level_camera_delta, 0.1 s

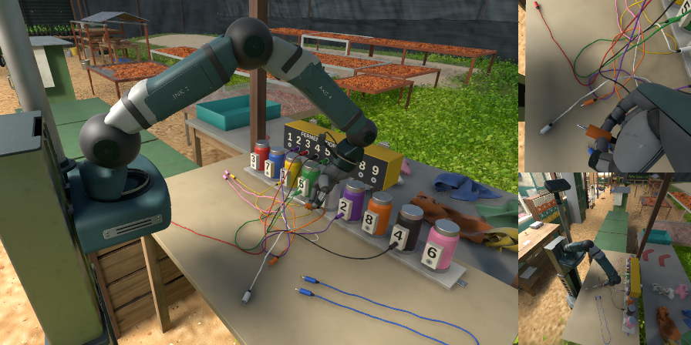R 142 469 693, -42 61 -67, -14 69 71, 0, tips 17 34 107, 19 56 108, 5 41 64. Base. Camera 1540, 0 46 89, 100 0 0

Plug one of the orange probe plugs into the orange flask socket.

R511496493491530491501t503522486i505479484m500500500 B500500500
